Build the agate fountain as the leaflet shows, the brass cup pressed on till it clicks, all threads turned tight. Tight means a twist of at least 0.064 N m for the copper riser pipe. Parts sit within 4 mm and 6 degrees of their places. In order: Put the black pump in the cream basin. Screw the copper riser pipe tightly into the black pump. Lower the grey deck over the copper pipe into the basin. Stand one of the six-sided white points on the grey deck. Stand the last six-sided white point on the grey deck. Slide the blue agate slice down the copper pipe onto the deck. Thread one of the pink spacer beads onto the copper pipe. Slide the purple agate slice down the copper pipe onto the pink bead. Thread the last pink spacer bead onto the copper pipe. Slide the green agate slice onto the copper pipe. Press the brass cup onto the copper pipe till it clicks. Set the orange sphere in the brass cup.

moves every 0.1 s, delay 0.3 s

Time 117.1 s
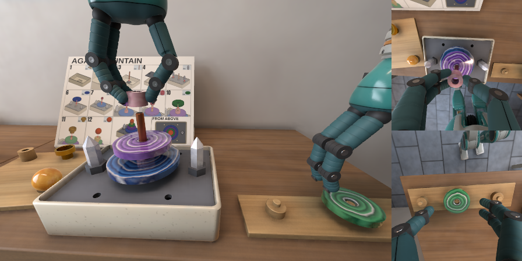C520 R557533294501600500400501505086t500448646i512551647m488550647e626458272 L479507306497600500600503495019t500518644i512482646m488482646e409457283 E491521

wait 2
L500504500
L500508500
L500508500501500500500
L500506500
L499505500
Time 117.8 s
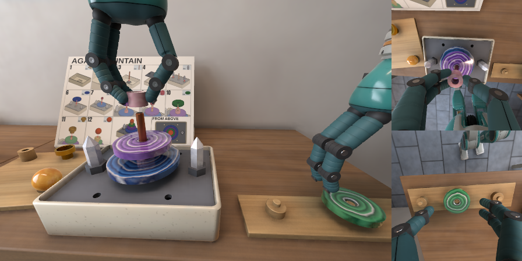C520 R557533294501600500400501505086t500448646i512551647m488550647e626458272 L479507306497600500600503495019t500518645i512482646m488482646e409457283 E491521

R500501500t500504500i500496500m500497500 L500507500
R500507501500501500500t500505500i500497500 L500513500
R500514501t500503500i500497500 L500519500
R500517501t500503500i500497500m500497500e498506504 L500519500
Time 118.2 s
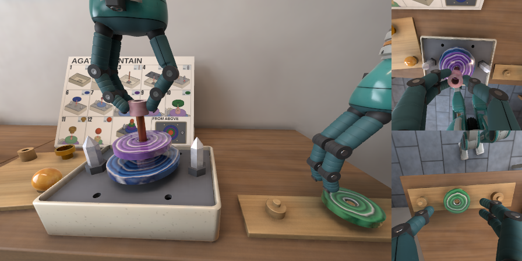C520 R557533294501600500400501505086t500448646i512551647m488550647e626458272 L479511306497600501600503495019t500518645i512482646m488482646e409459283 E491521

R500517500t500508500i500493500m500494500e498504504 L500515500
R500515500t500499500i500498500m500499500e499505503 L500511500
R500512500t500498500i500502500m500501500 L500509500
R500507500
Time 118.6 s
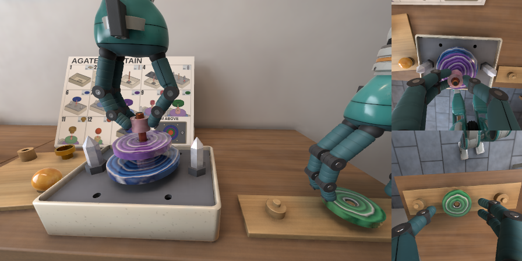C520 R557538294501600500400501505079t500452646i512547647m488548647e625461273 L479517306497600501600503495019t500518645i512482646m488482646e408463283 E491521

hold
Ri500501500
R500500500 L500501500
hold
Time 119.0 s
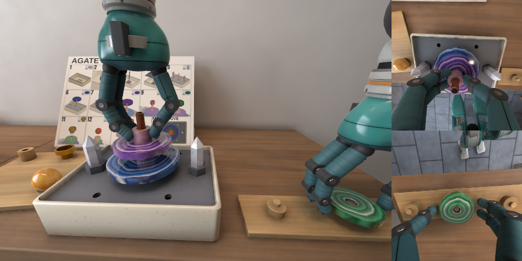C520 R557543294501600500400501506077t500452646i512546647m488546647e625463274 L479521306497600501600503495019t500518644i512482646m488482646e408465284 E491521

hold
Rt500508500i500492500m500492500 Lt500495499i500505499m500504499
Rt500512500i500488500m500488500 Lt500501500i500501500m500501500
Ri500488500m500488500 Lt500501500i500499500m500498500
Rt500502500i500498500m500498500 Lt500502500i500497500m500497500
Rt500506499i500497499m500496499 Lt500502500i500497500m500497500
Rt500513498i500493499m500492499
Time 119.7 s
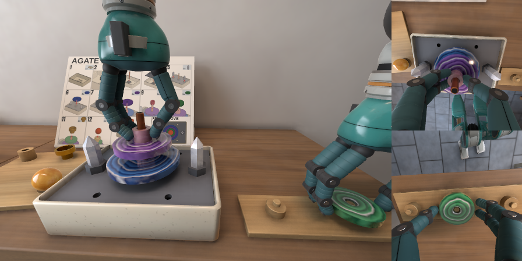C520 R557543294501600500400501505065t500458646i512541647m488541647e625463274 L479521306497600501600503495020t500519645i512482646m488481646e408465284 E491521

Rt500516497i500489498m500489498 Lt500502500i500498500
Rm500489498 Lt500502500i500498500
Rt500517497i500486498m500485498 Lt500503500m500499500
hold
Rm500485498
